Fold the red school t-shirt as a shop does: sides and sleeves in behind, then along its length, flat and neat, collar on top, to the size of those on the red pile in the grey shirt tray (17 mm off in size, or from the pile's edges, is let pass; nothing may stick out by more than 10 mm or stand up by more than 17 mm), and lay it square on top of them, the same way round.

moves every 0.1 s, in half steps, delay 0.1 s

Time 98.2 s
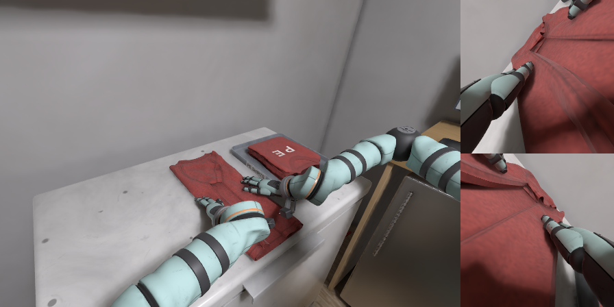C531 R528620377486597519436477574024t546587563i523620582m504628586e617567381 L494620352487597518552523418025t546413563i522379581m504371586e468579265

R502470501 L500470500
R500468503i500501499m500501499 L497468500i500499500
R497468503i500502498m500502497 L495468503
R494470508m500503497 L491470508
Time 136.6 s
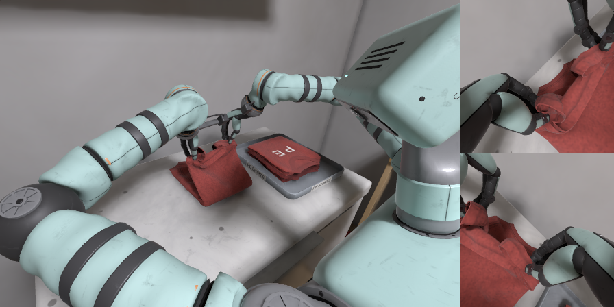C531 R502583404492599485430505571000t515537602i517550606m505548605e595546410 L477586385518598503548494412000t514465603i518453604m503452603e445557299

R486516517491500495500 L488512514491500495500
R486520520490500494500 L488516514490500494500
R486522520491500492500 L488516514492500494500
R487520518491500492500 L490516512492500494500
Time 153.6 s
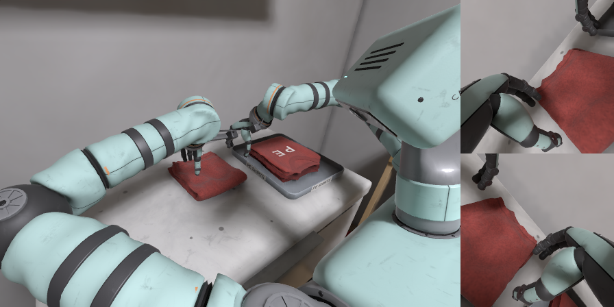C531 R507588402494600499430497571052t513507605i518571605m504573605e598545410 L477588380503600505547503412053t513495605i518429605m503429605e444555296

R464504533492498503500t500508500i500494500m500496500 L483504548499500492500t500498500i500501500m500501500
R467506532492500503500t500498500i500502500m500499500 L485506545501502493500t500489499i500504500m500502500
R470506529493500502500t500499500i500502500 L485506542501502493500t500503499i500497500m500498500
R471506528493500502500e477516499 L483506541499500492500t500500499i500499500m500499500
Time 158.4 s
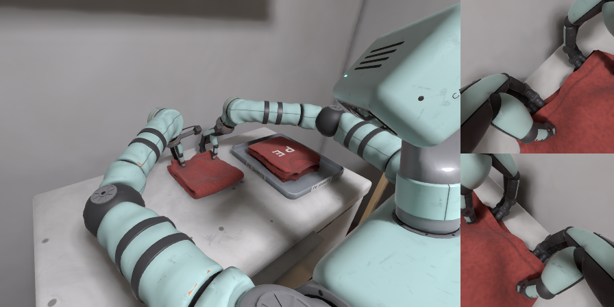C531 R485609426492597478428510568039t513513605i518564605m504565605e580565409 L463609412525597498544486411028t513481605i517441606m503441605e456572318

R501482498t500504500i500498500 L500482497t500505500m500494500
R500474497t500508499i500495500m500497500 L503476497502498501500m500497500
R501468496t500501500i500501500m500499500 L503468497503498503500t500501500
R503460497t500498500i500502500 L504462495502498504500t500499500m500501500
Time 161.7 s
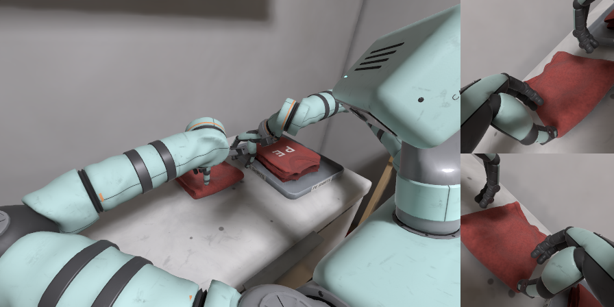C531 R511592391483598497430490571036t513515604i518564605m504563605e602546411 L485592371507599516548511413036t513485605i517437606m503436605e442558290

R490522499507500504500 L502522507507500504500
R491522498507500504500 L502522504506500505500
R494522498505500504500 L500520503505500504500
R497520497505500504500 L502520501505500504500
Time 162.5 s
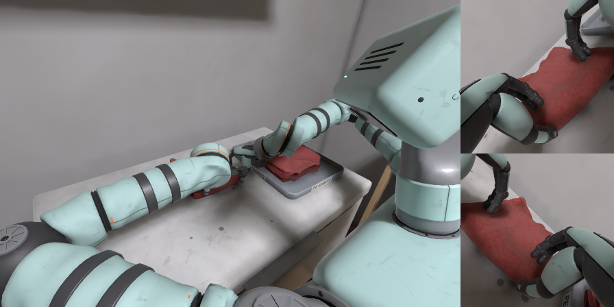C531 R508603391478598504431482570036t513515604i518564605m504563605e597554412 L485603374503598522547518414036t513485605i517437606m503436605e441566291

R500518497502500501500 L501516498
R501516498 L501514498
R501510498 L503512500
R501506498 L503506500
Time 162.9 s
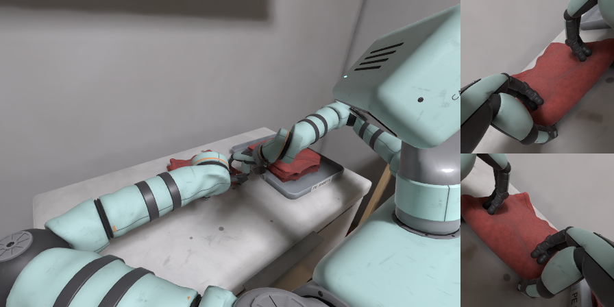C531 R508607391478597504431481570036t513515604i518564605m504563605e597557413 L485607374502597523547519414036t513485605i517437606m503436605e441570291

R501502498 L501502498
hold
hold
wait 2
R501500498 L501498498
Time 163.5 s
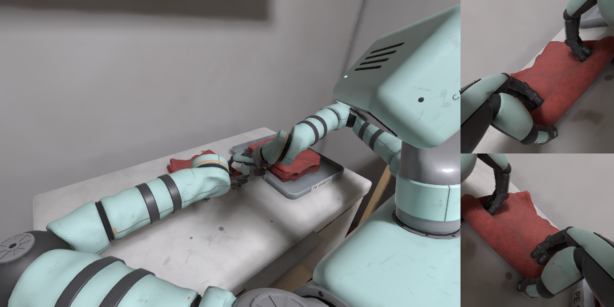C531 R508608391478597504431481570036t513515604i518564605m504563605e596558413 L485608374502597523547519414036t513485605i517437606m503436605e441570291

L501500498
R501500498m499501500 L503500500
R501502498 L503500500
Li500499500
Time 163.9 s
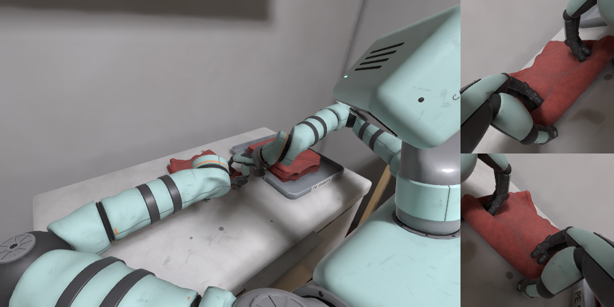C531 R508608391478597504431481570036t513515604i518564605m503564605e596558413 L485608374502597523547519414036t513485605i517437606m503436605e441571291

R500500500 L501500498
R500500500m500500501
R501502498
L502500501i501500500
hold
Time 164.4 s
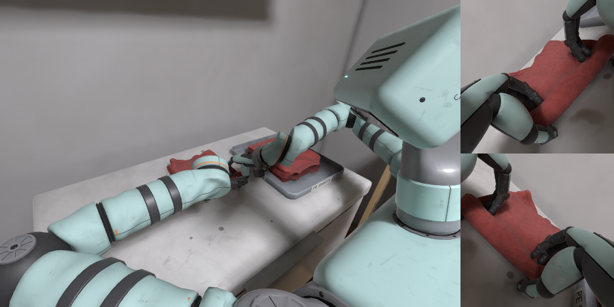C531 R508609391478597505431481570036t513515604i518564605m503564605e596559413 L485609374502597523547519414036t513485605i517436606m503436605e442571291

R500502500m501501500
R500504500 L501502498
hold
hold
L502502501i500500499
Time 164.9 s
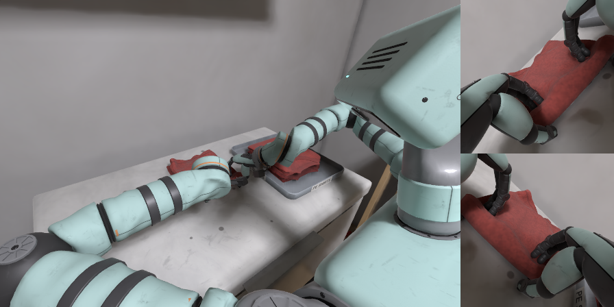C531 R508609391478597504431481570036t513516604i518564605m504564605e596559413 L485609374502597523547519414036t513484604i518436605m503436605e442571291

Rm500500501
R500502500
L500502500t501501500i499500500
Rt500499500
Lm500500501
Li500500501
Rt500499501
Rt500501501i500498500m500498500 Lt500499500i500502500m500502500
R500504500t500505500i500497500 L502502501t500497500
R499504502t501511498i500492499m500495499 L500502503t501491499i500505499m500504499
Rt502519495i499488497m500493498 Lt501484497i500509498m500506498
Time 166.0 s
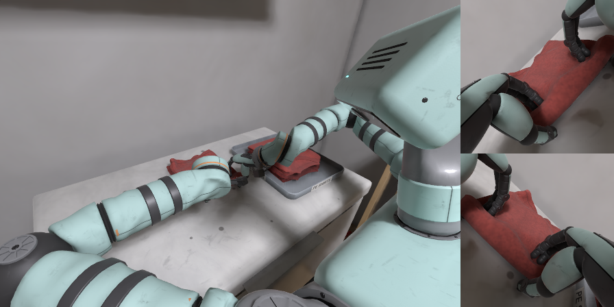C531 R508609391478597504431481570033t513517605i518562605m504563605e596559413 L485609374502597523547519414034t512484604i517438605m503438605e442571292

R497502500t501518495i499488497m500492498 L499500502t501483496i500510498m500506498
R498500499t501518494i499488496m500491498 L500500500t502482494i500513497m500508498
R501500498i500490498m500492499 L500500500t501485495i500511497m500508499
R501502498t501511496i500491497m500493499 L502500501t501489496i500510497m500507499
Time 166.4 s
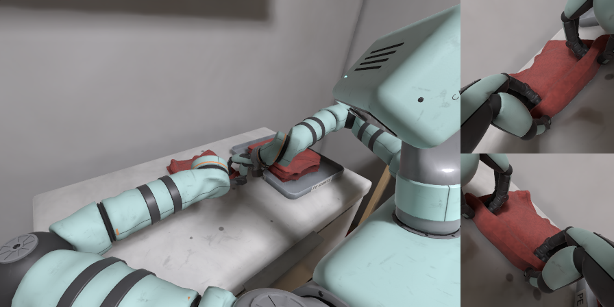C531 R507609391478597505431481570008t514533601i517552603m504555603e596559413 L485609375502597523547519414008t514466600i518447603m503444603e442571292

R500504500t501511496i500490497m500493499 L502500501i499509497m500506499
R499504502t501512496i500489497m500493499 L500502503t501489496i499510497m500507499
Rt501513495m500493498 Li499511497
R500504500i500488496m500493498 L499502502t501488496i500511497m500507499
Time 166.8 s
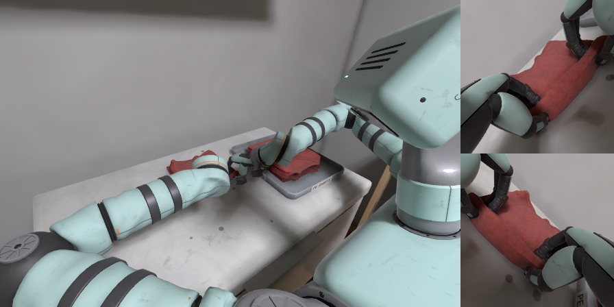C531 R507609392477597505431480570006t515534602i518551604m504553604e596559413 L485609375502597523547519414005t514466601i517448603m503447604e442572292

R499504502t500515494m500492498 Lt501487495i500512496
L500504503i500512496m501507498
R499504502i499488495 L500504503500500500500t501486494i500513496m501508498
R499504502i499487495m500492498 L499502502t501485494
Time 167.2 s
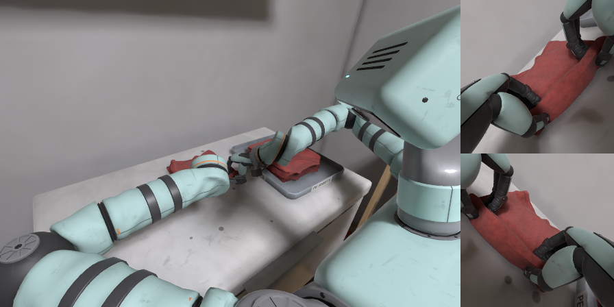C531 R506609392477597505431480570005t515533602i518550604m504552604e595559413 L484609376502597523547520414005t514466602i517449604m503449604e442572292

R499504502t500516493 L500502503
R499504502 L499504504i499513495
R499504502 Lt501483493m500508497
L500502503i499514495
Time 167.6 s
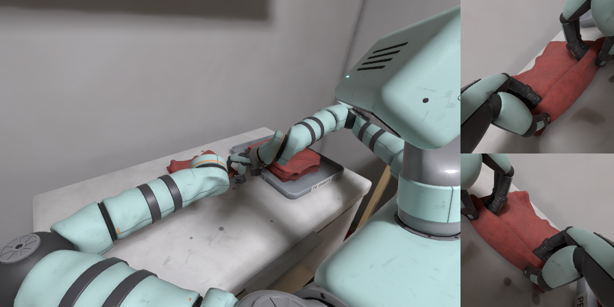C531 R506609392477597505431481570004t515533602i518550604m503551604e595559413 L484609376502597523547520414004t515466602i518450605m504450604e442572292

hold
hold
Li498514494
L500502500t501482492
Rm500493498 Lm500508497
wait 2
R500506500i499487495
hold
Rt500517493
hold
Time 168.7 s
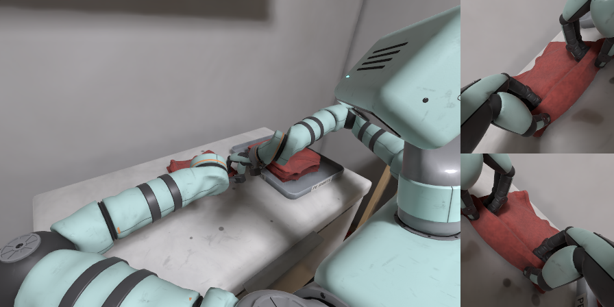C531 R506609392477597505431480570004t515533602i519550605m503550604e595559413 L484609376502597523546520414004t514467602i517450605m503451604e442572292

R500504500i498486495
R500500500 L500500500
R500496500t500518492m501493497 L499494502498500499500
R502492501497500500500i499486494m501492497 L497488500
R502484501 L498484499500500497500i500515494
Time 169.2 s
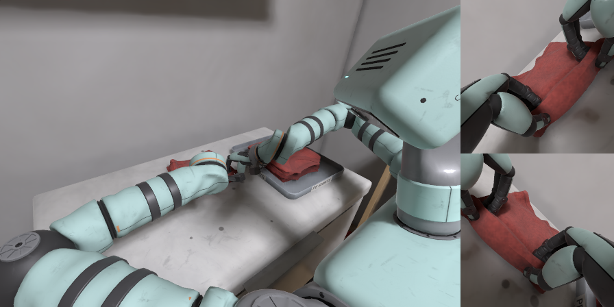C531 R506608393478597504431481570004t515533603i518549605m503550604e595559413 L484608377502597523547519414004t514467603i517450605m503451605e442571292

R500476500498500499500 L500478500500500497500
R500470500497500497500t501519492i499486494 L500472500497500497500
R500464503 L497464500497500497500t501481492
R499462504496500499500 L496462502497500497500
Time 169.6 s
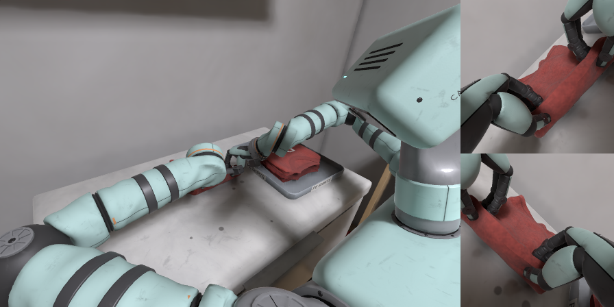C531 R505603393479598502431483570004t515533603i518549605m504549605e596556412 L483603377504598521547517413004t514467603i519450605m503451605e442568292

R499460504496500499500i498485494m500492497 L497460503497500497500m501508497
R499458504497500497500 L497458503497498497500
R498456506497500497500 L496456505497500497500
R498456506497500497500t501520491 L496456505497500497500i498515494
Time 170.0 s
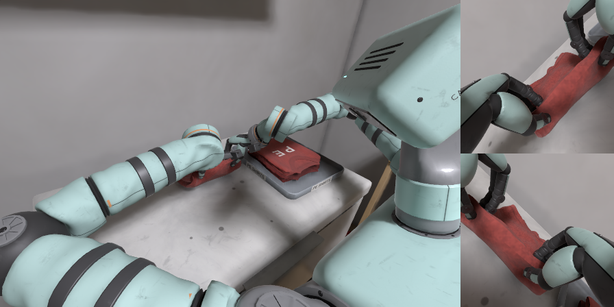C531 R505594395481598499430487571004t514532603i516549605m503548605e597550411 L482594378507598519547513413003t515467603i519450605m503451605e442561292

R496456505497500497500 L496456505497500497500t501480491
R496456505497500497500 L496456505496500499500
R498456506497500497500 L496456505496500499500m500508496
R498454506497500497500 L496454505497500497500
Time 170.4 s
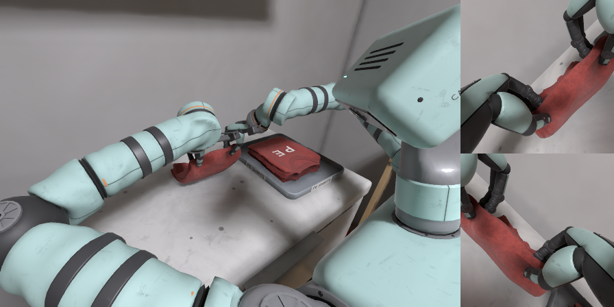C531 R504586396482598497430490571004t514532603i516549605m503548605e597546410 L481586379508598516548510413003t515467603i519450605m503451605e443557293

R499456504497500497500 L497454503
R499456502497500497500 L499456502498500499500
R501456498 L500458500497500497500
R503456497498500499500 L501456498
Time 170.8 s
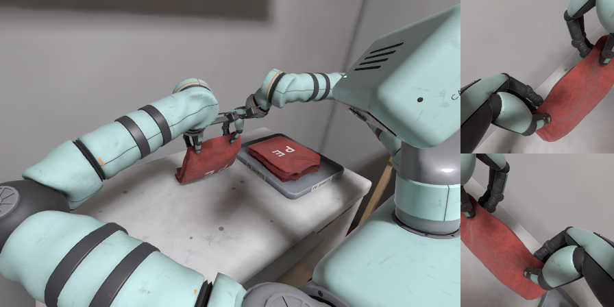C531 R503576397484599494430493571004t514532603i516549605m503548605e597542409 L480576380510599514548508412003t514467603i519450605m503452605e444552294

R503458497 L504456495498500499500
R504458495498500499500 L505458494
R507458495498500499500 L505458494498500499500
R506458492 L505456491
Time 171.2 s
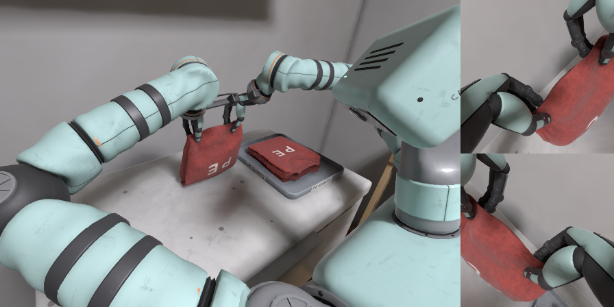C531 R504567397485599493430494571004t514532603i516549605m503548605e597537407 L481567379511599513548506412003t514467603i519450605m503452605e446547294

R508456491498500499500 L508458491498500499500
R509458489 L506458490
R509458489498500499500 L509458489497500500500
R510460488 L510460488
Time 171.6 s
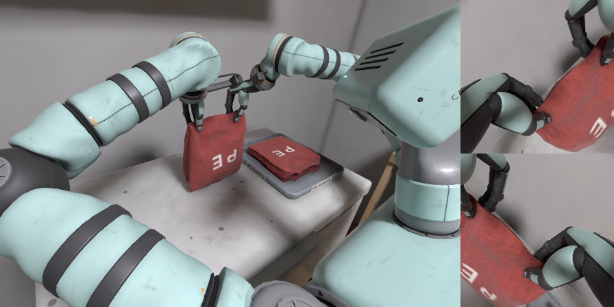C531 R505558395486599492430496571004t514532603i516549605m503548605e598531405 L482557377512599511548504412003t514467603i519450605m503452605e448540294

R510464488498500499500 L510464488498500499500
R509466489m501492497 L508468488
R508472488498500499500 L508472488498500499500
R506478490 L506476490
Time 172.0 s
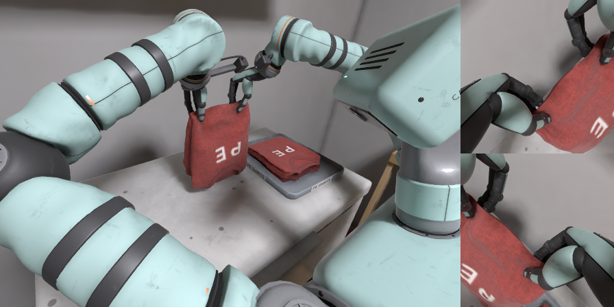C531 R507551393487599491430497571004t514532603i516549605m503548605e598528403 L484551375513599510548503412003t514467603i519450605m503452605e449537293

R506482492 L506480492
R505486494i501484494 L505486494
hold
Rt502521491m500492496 Li498515494
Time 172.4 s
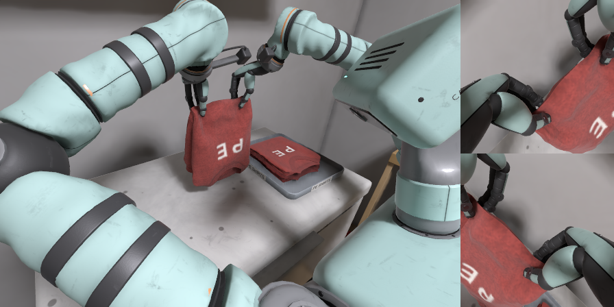C531 R508549391487599491430498571004t514532603i517548605m504548605e598526402 L485548374513599509548502412003t514467603i519450605m503452605e450534293

R503496500
hold
Rt501522490i499484493 Lm501508497
Rm501491496
Li499516493
Lm501508496
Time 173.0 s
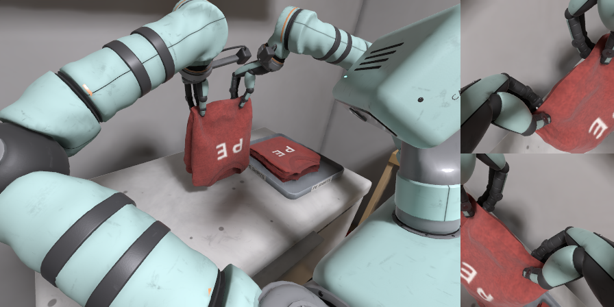C531 R508548391487599491430498571004t515532604i519548605m504548605e598526402 L485548374513599509548502412003t514467603i518451605m503452605e450534293

hold
hold
hold
hold
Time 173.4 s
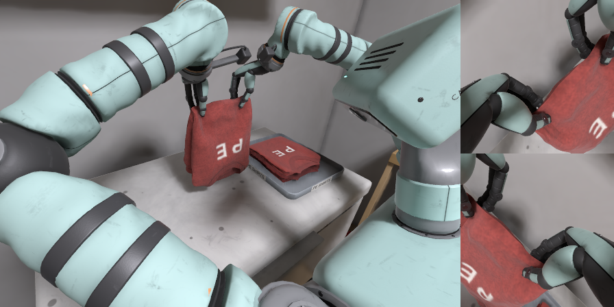C531 R508548391487599491430498571004t515532604i520548605m504548605e598526402 L484548374513599509548502412003t514467603i518451605m503452605e450534293

hold
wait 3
B500499500
B500492500
B500478500
